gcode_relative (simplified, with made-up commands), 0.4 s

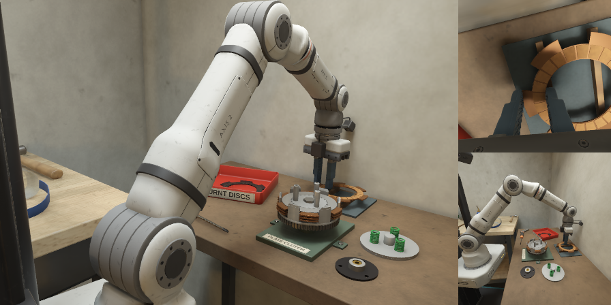R 655 151 40, -1 1 -100, 3 -100 -1, 26. Camera -158 -445 384, 61 75 -26, 78 -63 2

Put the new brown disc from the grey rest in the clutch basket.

G91 G1 X-43.5 Y-15.1 Z61.5 A0.0 B0.0 C0.0 S0.0
